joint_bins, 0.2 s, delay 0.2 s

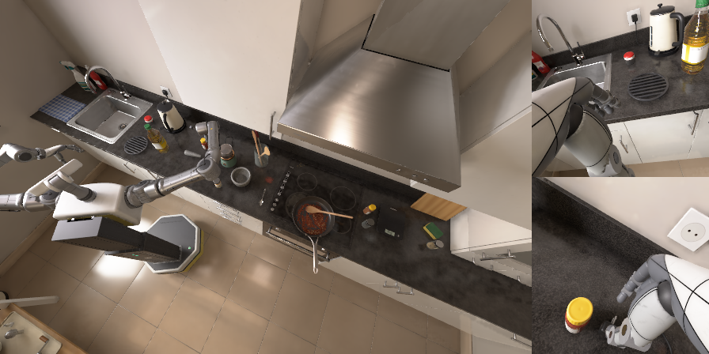R joints 56 103 -61 91 -84 56 -142, 564 -544 127, -6 23 -97, 87 -46 -16, 22, tips 14 24 134, 17 78 135, 6 47 80, -11 43 71. L joints 87 116 -77 132 -67 47 -155, 404 280 224, -8 -30 -95, -97 24 1, 104, tips 9 10 133, 25 -113 135, 7 -112 136, -11 -113 131. Torso joints 696. Base. Camera -424 -833 1338, 45 -7 -89, -11 -99 2

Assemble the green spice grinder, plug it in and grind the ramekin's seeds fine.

128 128 128 127 128 128 127 9 129 145 124 130 112 124 128 128 126 128 128 126 128 128 128 128 128 128 128 255 128 128 128 128 128 128 128 128 128 128 128 128 128 128 128 128
